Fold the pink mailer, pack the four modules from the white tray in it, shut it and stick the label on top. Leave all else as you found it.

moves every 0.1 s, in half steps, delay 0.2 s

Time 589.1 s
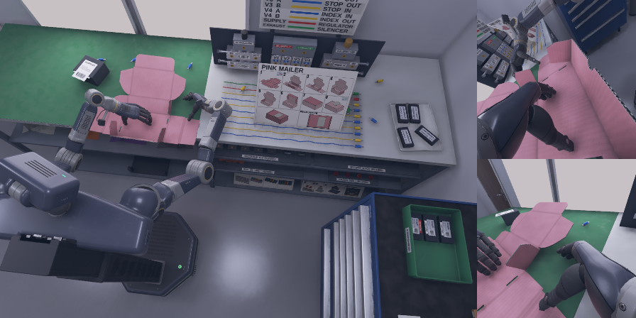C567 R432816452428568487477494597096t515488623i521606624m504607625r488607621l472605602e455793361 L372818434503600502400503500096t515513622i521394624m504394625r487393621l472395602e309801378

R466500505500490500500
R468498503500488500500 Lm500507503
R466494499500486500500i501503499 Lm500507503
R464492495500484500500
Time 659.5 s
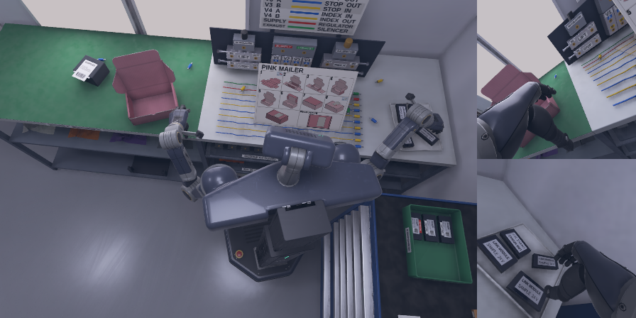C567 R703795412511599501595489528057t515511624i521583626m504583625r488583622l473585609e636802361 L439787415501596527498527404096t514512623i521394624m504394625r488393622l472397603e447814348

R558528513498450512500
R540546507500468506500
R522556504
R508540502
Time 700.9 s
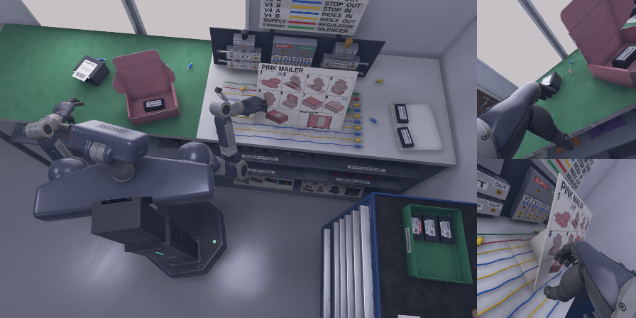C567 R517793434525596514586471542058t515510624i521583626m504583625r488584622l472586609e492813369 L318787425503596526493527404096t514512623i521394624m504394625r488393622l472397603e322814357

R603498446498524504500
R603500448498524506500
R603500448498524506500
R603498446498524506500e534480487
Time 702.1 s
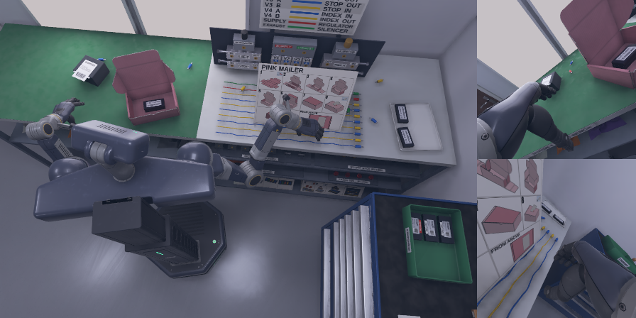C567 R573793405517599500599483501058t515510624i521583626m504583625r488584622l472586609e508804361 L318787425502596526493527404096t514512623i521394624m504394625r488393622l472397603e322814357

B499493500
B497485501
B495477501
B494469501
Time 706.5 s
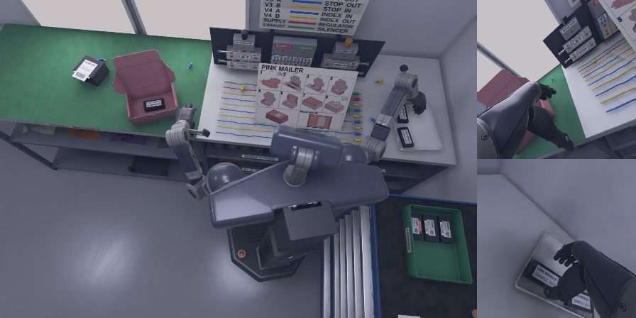C567 R697806446500600500600500496058t515510624i521583626m504583625r488584622l472586609e639791384 L446787417502596526496527404096t514512623i521394624m504394625r488393622l472397603e453813349

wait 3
R498498498
R496496496
hold
R498498498
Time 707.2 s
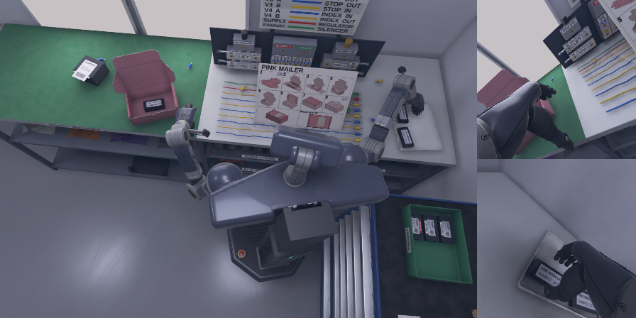C567 R697808446500600500600500496058t515510624i521583626m504583625r488584622l472586609e638792384 L446787417502596527496527404096t514512623i521394624m504394625r488393622l472397603e453813349

hold
hold
R498512498
R500528498
R500534498
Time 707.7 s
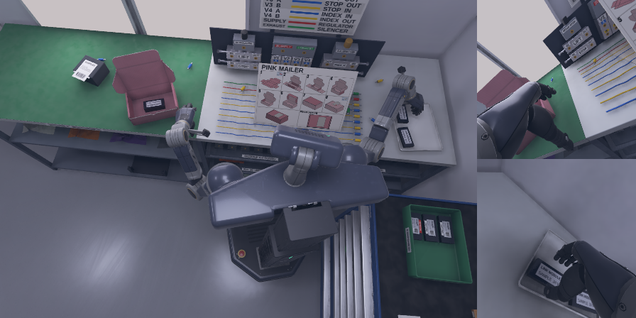C567 R697808446500600500600500496058t515510624i521583626m504583625r488584622l472586609e638792384 L446787417502596526496527404096t514512623i521394624m504394625r488393622l472397603e453813349

R500528498500498500500
R498522498
R498516498
R498508498
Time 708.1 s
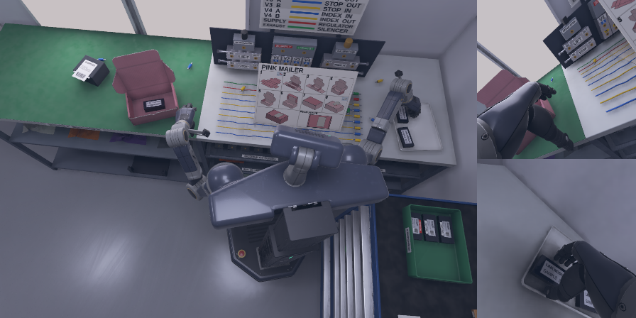C567 R697815446500600500600500497058t515510624i521583626m504583625r488584622l472586609e637795383 L446787417502596526496527404096t514512623i521394624m504394625r488393622l472397603e453813349

hold
hold
Rt499508500i500492500m500492500r500492500l500491500
Rt500503500i500499500m500499500r500494500l500494500
Rt501517498i499492499m500496499
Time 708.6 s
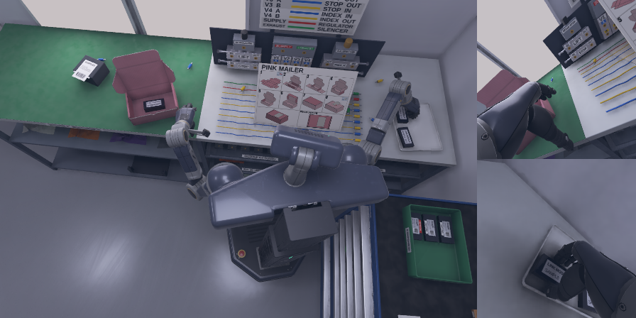C567 R697817446500600500600500497056t515512624i521583626m504583625r488584622l472585609e636796382 L446787417502596527496527404096t514512623i521394624m504394625r488393622l472397603e453813349

Rt503532492i499483497m500492498r500496500l500497500
Rt504540486i499477495m500487497
Rt503535487r500493499
Rt502535486i500475494m500487497r500492498l500496500
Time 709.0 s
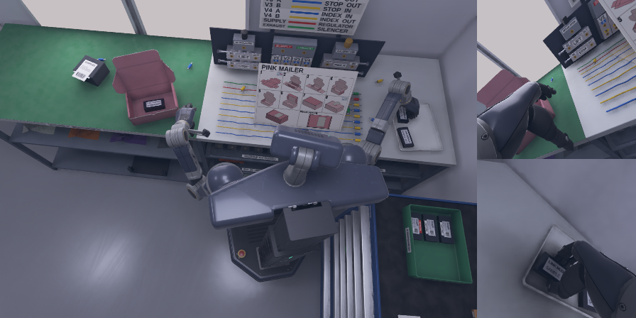C567 R696817446500600500600500497041t516523624i521579625m504578625r488578622l472578609e636796382 L446787417502596526496527404096t514512623i521394624m504394625r488393622l472397603e453813349

hold
Rt501535487
Rt501533488i500478495m500489498r501495499
Rt500531489i500480496
R500486496t500527492i500482497m501491499r500496499
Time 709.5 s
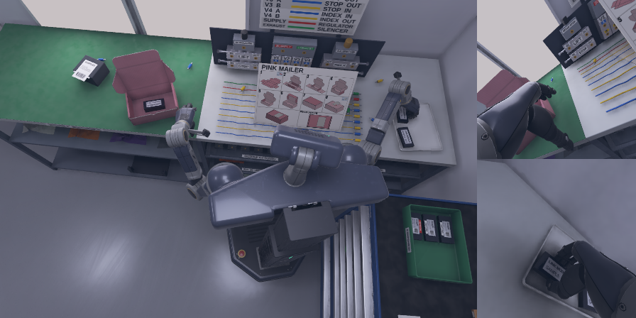C567 R697817446500600500600500497040t517523624i521578625m504577625r487576621l472574609e636796382 L446787417502596527496527404096t514512623i521394624m504394625r488393622l472397603e453813349

R500464492t499525492i500483497m501492498
R500440482t499523493i500485497r500497500
R501428466t499521494i499486498m500493499e522484494
R501430444500500498500e522496478
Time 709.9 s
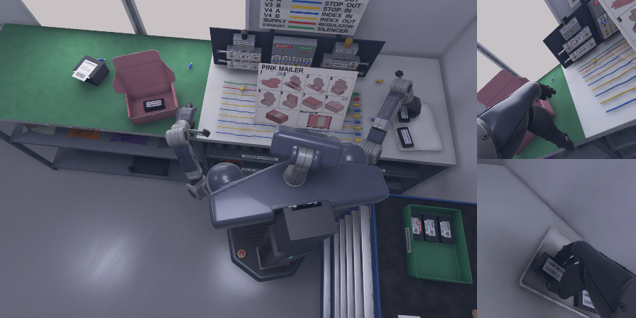C567 R697812445500600500600500497040t516522624i521577625m504577625r487576621l472573609e637795383 L446787417502596526496527404096t514512623i521394624m504394625r488393622l472397603e453813349

R502438422500496492500t500523494r500496499e513512462
R502454406500494488500t500524493i500485497m500492498e503528446
R502468396500494486500e495538436
R502476390500494484500e489544430
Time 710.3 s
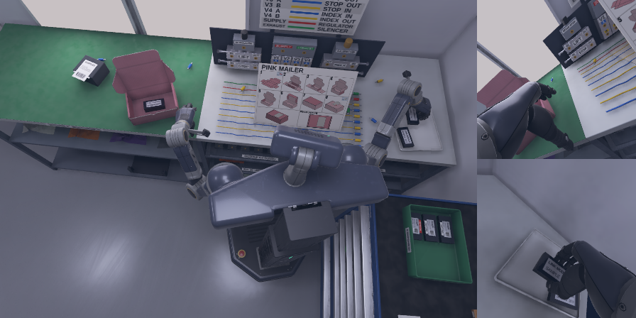C567 R697798432504600500600496499041t516521624i520577625m504577625r487576622l472573609e640795378 L446786417502596526496527404096t514512623i521394624m504394625r488393622l472397603e452814350

R502478388500492484500t500527492i500484497e483542430
R500484412500494488500t500528492e485530448
R499492458m500492498
R500498490
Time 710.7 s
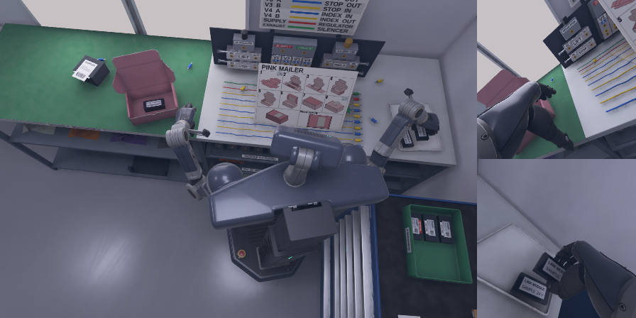C567 R698793409516599501599484504040t515521624i521577625m504577625r487576621l472573609e638804363 L446787417502596526496527404096t514512623i521394624m504394625r488393622l472397603e453814349

hold
R500498500t501526492i500485497
hold
hold
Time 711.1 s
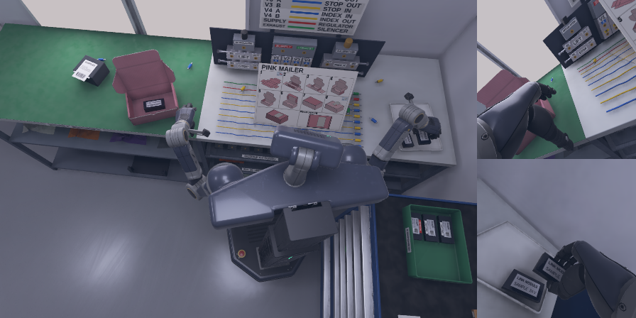C567 R698793406517599501598483505040t515521624i521577625m504577625r487576621l472573609e637805360 L446787417502596526496526404096t514512623i521394624m504394625r488393622l472397603e452814350

B501504500
B502511500
B504520499
B505528499
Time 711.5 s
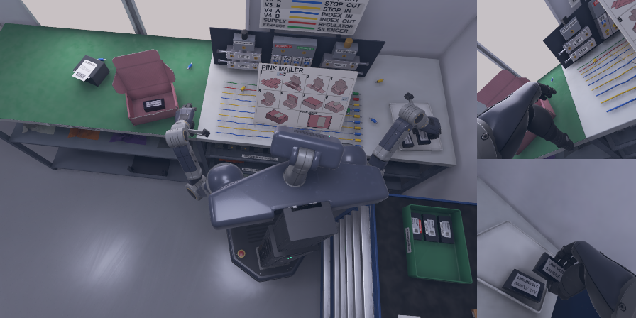C567 R698794406517599501599483505040t515521624i521577625m504577625r487576621l472573609e637805360 L445786417501596527496527404096t514512623i521394624m504394625r488393622l472397603e452814350

R492494498500500498500 B506536499
B508542499
B509548498
R500498498 B510554498
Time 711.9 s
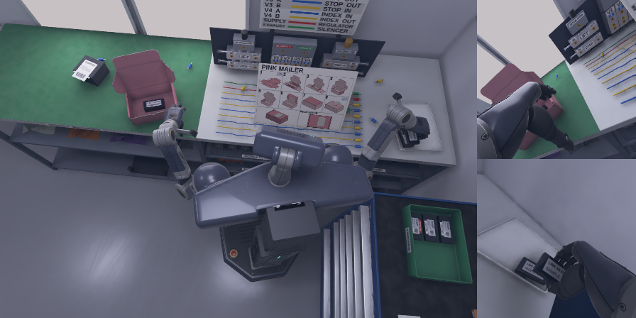C567 R684793406517599500598483504040t515521624i521577625m504576625r487576621l472573609e625805360 L432787418502596526496527404096t514512623i521394624m504394625r488393622l472397603e440814350

B511559498
B512563498
B512566498
B512568498
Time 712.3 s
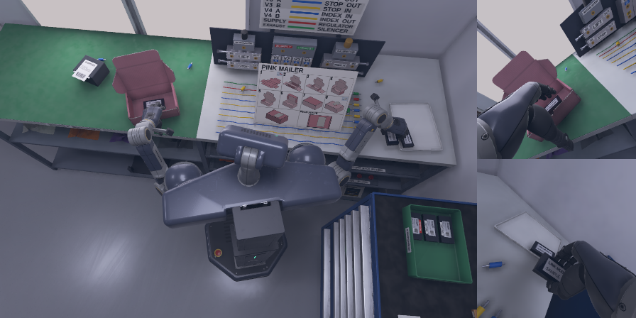C567 R660793406517599500598483504040t515521624i521577625m504577625r487576621l472573609e602805360 L408787419502596526495527404096t514512623i521394624m504394625r488393622l472397603e417814351

B513569497
B513569497
B513569498
B512567498
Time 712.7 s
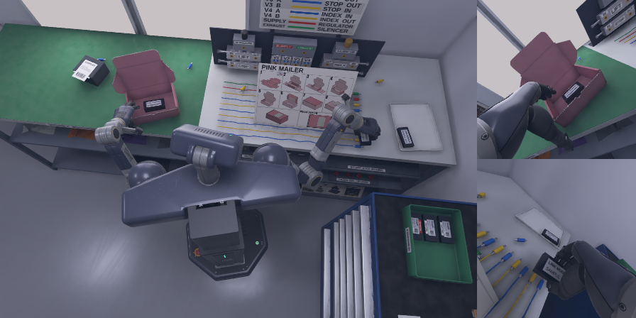C567 R630793405517599500598483503040t515521624i521577625m504576625r487576621l472573609e572805360 L378787421502596527494527404096t514512623i521394624m504394625r488393622l472397603e387814353

B512565498
B511561498
B510556498
B509551498
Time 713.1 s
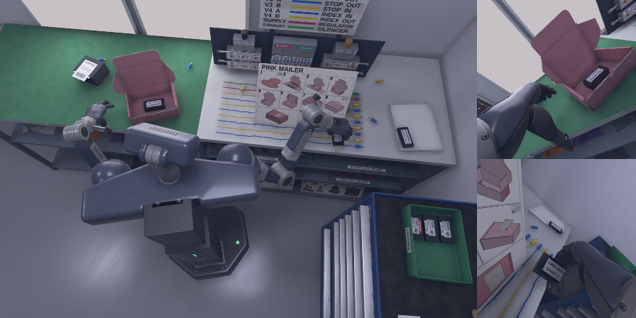C567 R601793406517598500598483502040t515521624i521577625m504576625r487576621l472573609e543805361 L349787422502596526494527404096t514512623i521394624m504394625r488393622l472397603e358814354

B509545498
B508539499
B506531499
B504524499
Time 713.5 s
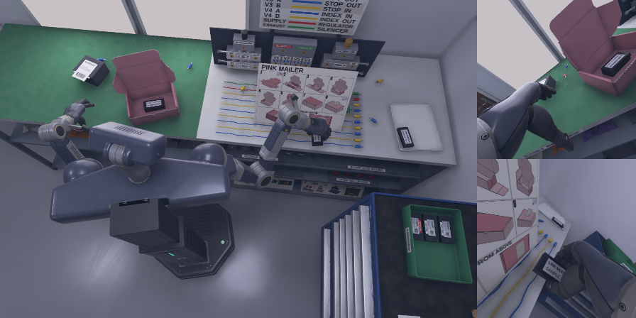C567 R580793405517598500598483502040t515521624i521577625m504576625r487576621l472573609e520805361 L328787424503596527493527404096t514512623i521394624m504394625r488393622l472397603e335814356

B503515499
B501507500
hold
hold
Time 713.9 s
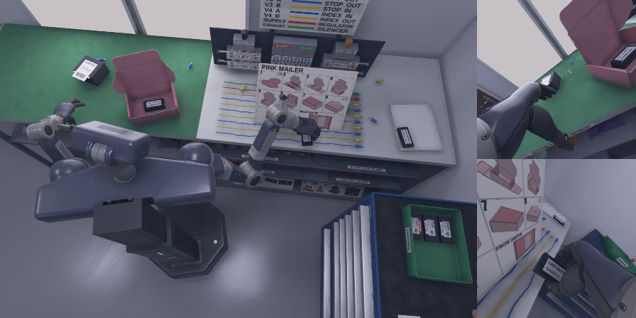C567 R570793406518598500598482502040t515521624i521577625m504576625r487576621l472573609e509805361 L318787424503596526493527404096t514512623i521394624m504394625r488393622l472397603e324814357

hold
hold
hold
R454498519502490498500
